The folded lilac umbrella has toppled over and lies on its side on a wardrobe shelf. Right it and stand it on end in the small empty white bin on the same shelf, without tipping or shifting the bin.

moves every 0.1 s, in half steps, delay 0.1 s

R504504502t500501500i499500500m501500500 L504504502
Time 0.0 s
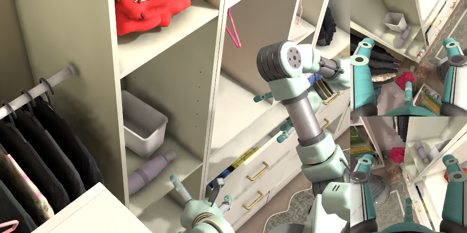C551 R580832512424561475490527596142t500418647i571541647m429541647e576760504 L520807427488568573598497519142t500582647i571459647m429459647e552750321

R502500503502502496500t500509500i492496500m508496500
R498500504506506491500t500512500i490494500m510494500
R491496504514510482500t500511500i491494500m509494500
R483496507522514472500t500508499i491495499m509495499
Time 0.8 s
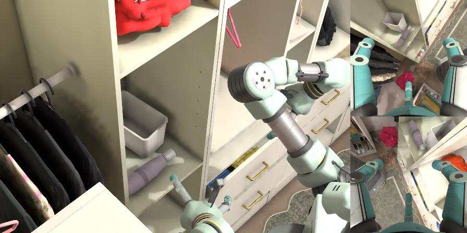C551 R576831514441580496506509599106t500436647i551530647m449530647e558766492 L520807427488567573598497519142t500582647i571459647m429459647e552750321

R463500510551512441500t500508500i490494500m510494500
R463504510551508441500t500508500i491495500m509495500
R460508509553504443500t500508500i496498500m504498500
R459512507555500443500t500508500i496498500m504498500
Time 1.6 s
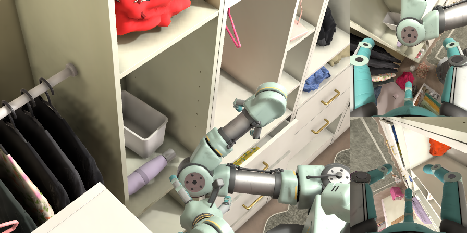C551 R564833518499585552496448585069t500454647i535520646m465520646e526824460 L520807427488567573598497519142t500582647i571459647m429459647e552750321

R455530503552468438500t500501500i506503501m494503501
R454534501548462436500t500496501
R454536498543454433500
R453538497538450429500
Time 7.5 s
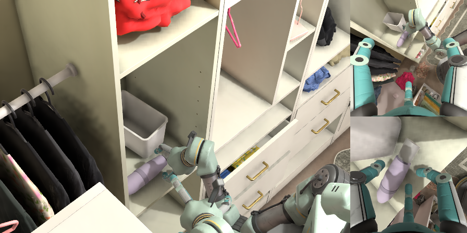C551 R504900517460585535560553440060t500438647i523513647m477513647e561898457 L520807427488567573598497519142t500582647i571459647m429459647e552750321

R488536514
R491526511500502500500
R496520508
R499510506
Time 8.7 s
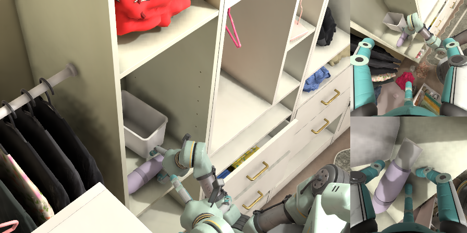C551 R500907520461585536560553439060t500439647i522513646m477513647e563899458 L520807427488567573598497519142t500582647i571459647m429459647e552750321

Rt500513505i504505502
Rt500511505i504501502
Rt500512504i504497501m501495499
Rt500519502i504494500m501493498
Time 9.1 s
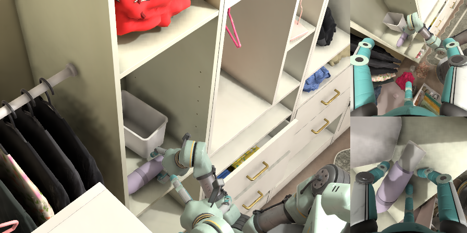C551 R500906520460584536559554440057t500447652i523517647m477515647e563899459 L520807427488567573598497519142t500582647i571459647m429459647e552750321

Ri503492499m501492498
Ri502490497m501492498
Ri501489496m502491498
hold
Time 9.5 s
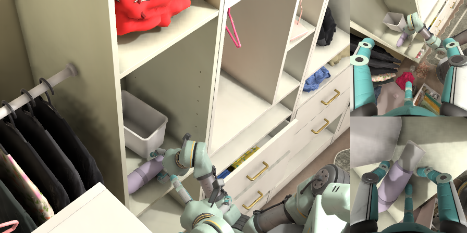C551 R500906520460584536559554440057t500446654i524514647m477513646e563899458 L520807427488567573598497519142t500582647i571459647m429459647e552750321

hold
R506508501
R507502500502498496500
R509494499507496495500
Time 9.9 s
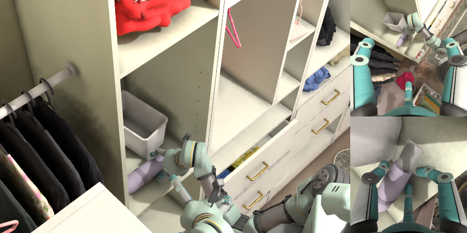C551 R500906520460584536559554440057t500445654i524513646m477512646e563899458 L520807427488567573598497519142t500582647i571459647m429459647e552750321

R513484498517490493500
R515472497527486490500
R518460494541480488500i497499502m500501501
R520450493550474487500i495498503m500502502
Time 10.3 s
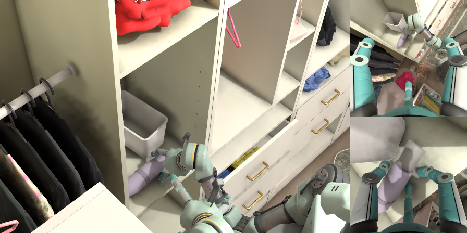C551 R501903520461582542564557448057t500446654i525514646m477513646e564900458 L520807427488567573598497519142t500582647i571459647m429459647e552750321

R519436492557468486500i493495502
R514422492560464487500i493487499m503494500
R507408495558464488500i495480494m506489497
R500398500552466490500i499481495m508484494
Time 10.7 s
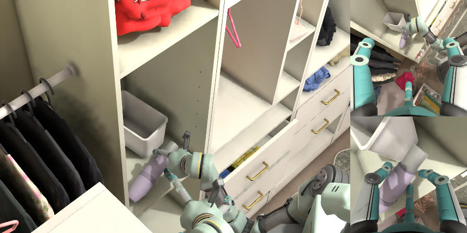C551 R504892518458569558574563479057t500452655i522521650m474518649e568903456 L520807427488567573598497519142t500582647i571459647m429459647e552750321

R489390505543470494500
R480386514535474497500
R472384523528480502500i497495496m499495499
R468386530524484503500i497495496m498493499
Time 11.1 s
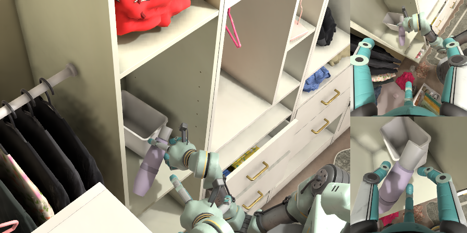C551 R501875519450556566578562507056t500448654i525515648m478516647e566901460 L520807427488567573598497519142t500582647i571459647m429459647e552750321

R464388538521486502500i497494496m498490499
R461392545520490500500i495488495m499486497
R460398553522492499500i494484496m501483497
R457402560523494498500i494480496m503481496
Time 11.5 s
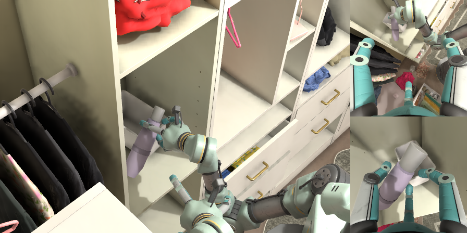C551 R494856525445547569577560521057t500449654i523517645m475516647e557893468 L520807427488567573598497519142t500582647i571459647m429459647e552750321

R457408567528496495500
R456412573531496492500
R454422577538496488500
R455430581543496484500
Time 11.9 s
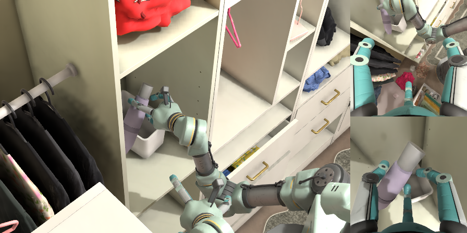C551 R486841536444538574579553532056t500445654i522513646m474511647e550883479 L520807427488567573598497519142t500582647i571459647m429459647e552750321

R454442584548496478500
R456452583551494476500
R458468579555494473500
R462480571555492473500
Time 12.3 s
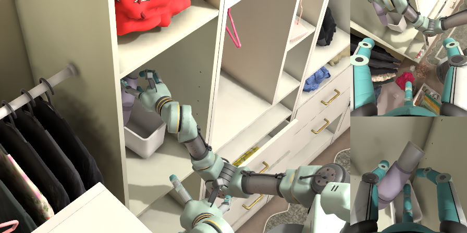C551 R478831549447524581583532545057t500445654i522513646m474510647e550876491 L520807427488567573598497519142t500582647i571459647m429459647e552750321

R469492559551494476500
R477500546544494479500
R484504533533496484500
R491506521523496488500
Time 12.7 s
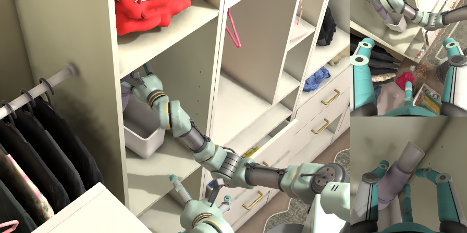C551 R472829559446509584584507553057t500444654i522512646m474510647e554874499 L520807427488567573598497519142t500582647i571459647m429459647e552750321

R498504514
R500502507506498498500
hold
hold
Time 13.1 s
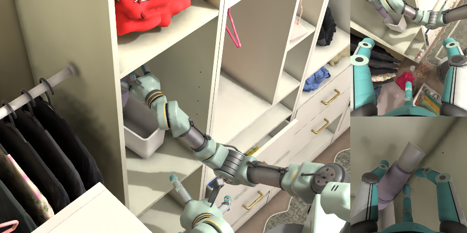C551 R471829561445504584584499555057t500444654i522512646m474509647e556875502 L520807427488567573598497519142t500582647i571459647m429459647e552750321

hold
R507502503
hold
R507508503
R506520501
R506544501500500497500
R504570499499500496500
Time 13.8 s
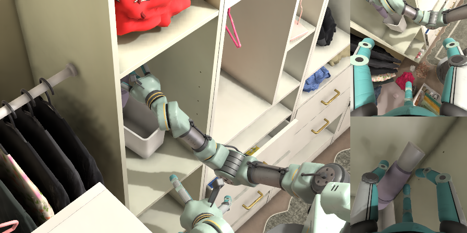C551 R471830561445504584584499555057t500444654i522512646m474509647e557875502 L520807427488567573598497519142t500582647i571459647m429459647e552750321

R504592499500500493500
R503604498
R504608499499500496500
R503604500
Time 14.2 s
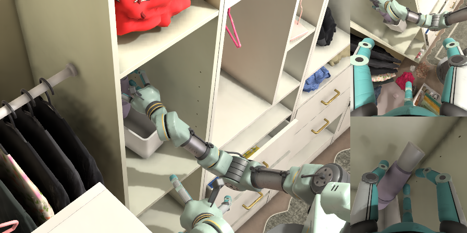C551 R471844560445506584583496555057t500444654i521512646m473509647e561881501 L520807427488567573598497519142t500582647i571459647m429459647e552750321

R504594502500500497500
R503584500
R506570501
R506558501
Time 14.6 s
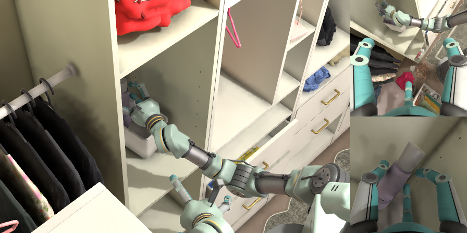C551 R471859560445506584583494555057t500444654i521512646m473509647e566888498 L520807427488567573598497519142t500582647i571459647m429459647e552750321

R506544501
R504532502
R504522502
hold
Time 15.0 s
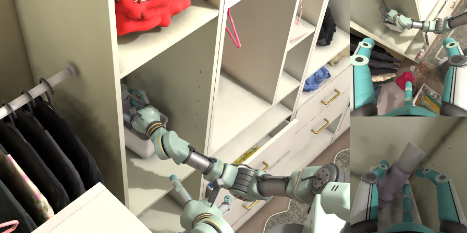C551 R471867560445506584583494555057t500444654i521512646m473509647e569891497 L520807427488567573598497519142t500582647i571459647m429459647e552750321

hold
hold
Rt500500499i509505500m490506500
Rt500471492i512507500m486508500
Rt500469491i513507500m487510500
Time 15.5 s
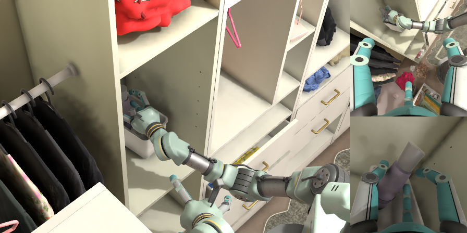C551 R471867560445506583583494555058t500443654i522513646m473510647e569891496 L520807427488567573598497519142t500582647i571459647m429459647e552750321

Rt500470489i514509500m488511499
Rt500491494i511507500m494508499
Rt500506500i507504501m498504500
Rt500512503i502501501m501501500
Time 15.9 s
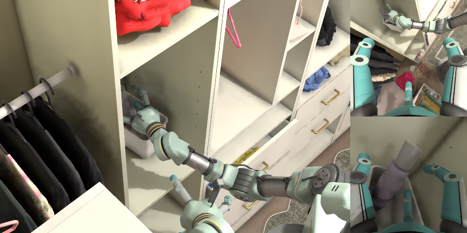C551 R471867560445506583583494555105t500411643i539522646m458522646e569891496 L520807427488567573598497519142t500582647i571459647m429459647e552750321

Rt500510503
Rt500506501m502500500
Rt500504501
Rm501500500
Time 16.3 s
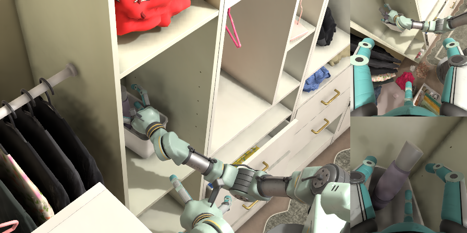C551 R471867560445506584583494555098t500423646i541524647m458523646e569891496 L520807427488567573598497519142t500582647i571459647m429459647e552750321

hold
hold
R508496497
R513486491
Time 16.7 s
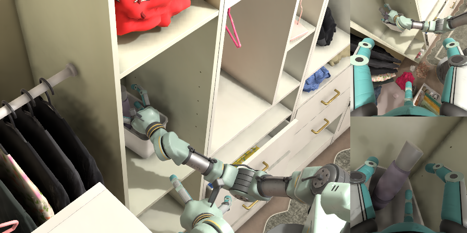C551 R471867560445506583583494555096t500425647i541523647m459523647e569891496 L520807427488567573598497519142t500582647i571459647m429459647e552750321

R521472478
R528460463497500500500
R538450446
R544442431496500498500
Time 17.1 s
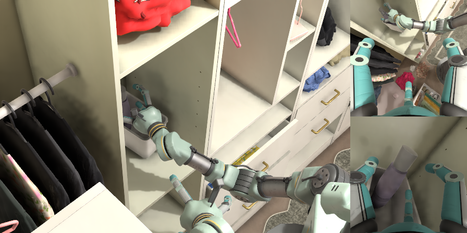C551 R473864557445506583583495555096t500426647i541523647m459523647e569892496 L520807427488567573598497519142t500582647i571459647m429459647e552750321

R549442421
R551444417
R549452423
R543458433501502502500
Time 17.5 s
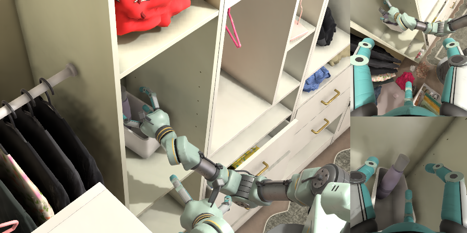C551 R480854545445508583583494555096t500426647i541523647m459523647e569894491 L520807427488567573598497519142t500582647i571459647m429459647e552750321

R533470450
R524480465
R514490482501500502500
hold
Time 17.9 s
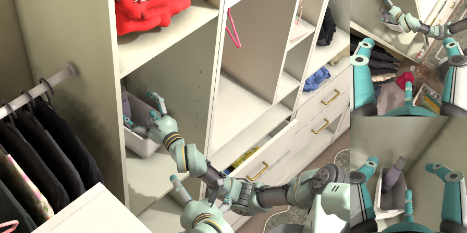C551 R485848535446508584583495555096t500426647i541523647m459523647e568896486 L520807427488567573598497519142t500582647i571459647m429459647e552750321

hold
hold
hold
R504502502
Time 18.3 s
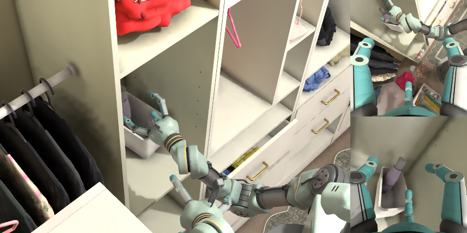C551 R486847534445507583583495555096t500426647i541523647m459523647e568896485 L520807427488567573598497519142t500582647i571459647m429459647e552750321

hold
hold
hold
hold
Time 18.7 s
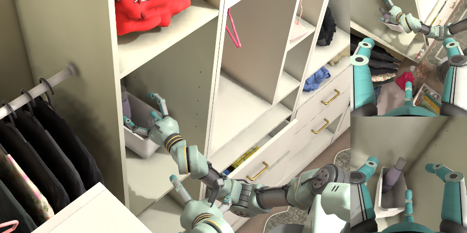C551 R486847534445507583583495555096t500426647i541523647m459523647e568896485 L520807427488567573598497519142t500582647i571459647m429459647e552750321

hold
hold
hold
hold
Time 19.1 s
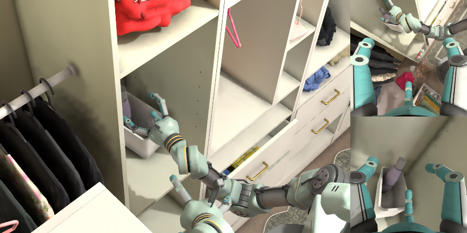C551 R486847534445507583583495555096t500426647i541523647m459523647e568896485 L520807427488567573598497519142t500582647i571459647m429459647e552750321

done
